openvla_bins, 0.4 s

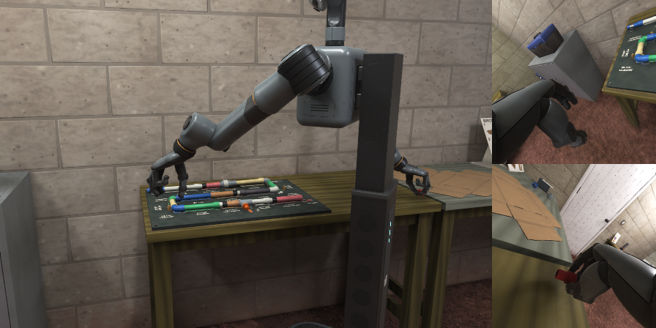R 722 115 1727, 23 96 18, 95 -19 -24, 8, tips 17 34 122, 25 68 125, 6 48 123, -13 42 57. L -223 82 1218, -1 98 22, 94 8 -33, 56, tips 16 -11 123, 27 -83 124, 6 -83 124, -13 -40 67. Base. Camera 543, 0 -97 -23

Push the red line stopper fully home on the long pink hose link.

78 99 121 128 76 124 2 129 129 128 128 128 128 128 127 128 128 129 127 128 128 128 128 128 128 150 128 128 128 128 128 128 128 128 128 128 128 128 128 128 128
